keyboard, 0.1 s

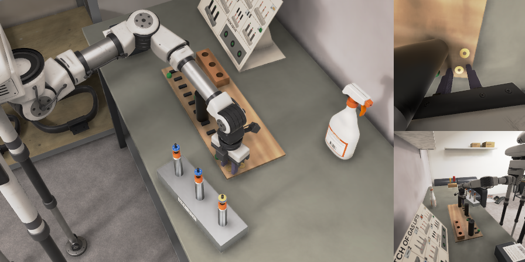R 48 1186 812, -1 100 0, 69 1 -72, 32. Base. Camera 1209, -3 78 63, 100 4 0

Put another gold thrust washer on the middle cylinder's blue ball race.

-
